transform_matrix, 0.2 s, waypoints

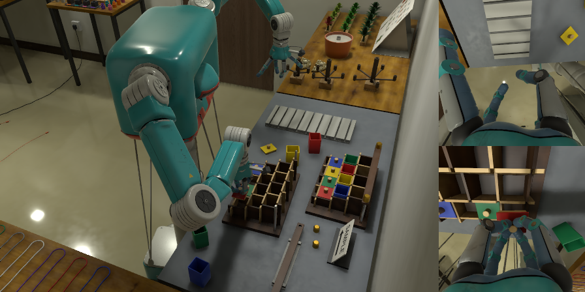R 256 -184 111, 1 4 -100, -80 -59 -3, 7, tips 0 -10 122, 12 0 123, 0 10 122, -8 0 122. L 325 386 229, -1 0 -100, 48 -88 0, 23, tips 0 18 123, 96 0 108, 0 -18 123, -92 0 112. Base. Camera 434 -1110 1045, -19 76 -62, 98 21 -5
right matrix: 0.594 -0.805 0.008 0.256 -0.804 -0.593 0.045 -0.184 -0.031 -0.033 -0.999 0.111; gripper: 0.007; thumb: 0.000 -0.010 0.122; index: 0.012 0.000 0.123; middle: 0.000 0.010 0.122; ring: -0.008 0.000 0.122
left matrix: 0.879 0.477 -0.009 0.325 0.477 -0.879 0.000 0.386 -0.008 -0.005 -1.000 0.229; gripper: 0.023; thumb: 0.000 0.018 0.123; index: 0.096 0.000 0.108; middle: 0.000 -0.018 0.123; ring: -0.092 0.000 0.112
base: 0.000 0.000 0.000

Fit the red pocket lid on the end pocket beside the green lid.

right matrix: 0.594 -0.805 0.007 0.252 -0.804 -0.593 0.045 -0.181 -0.032 -0.033 -0.999 0.097; gripper: 0.000; thumb: 0.000 0.017 0.099; index: -0.028 0.000 0.084; middle: 0.001 -0.027 0.085; ring: 0.028 0.000 0.086
left matrix: 0.880 0.475 -0.008 0.326 0.475 -0.880 0.000 0.386 -0.008 -0.004 -1.000 0.230; thumb: 0.000 0.017 0.123; ring: -0.095 0.000 0.110
base: 0.000 0.000 -0.001
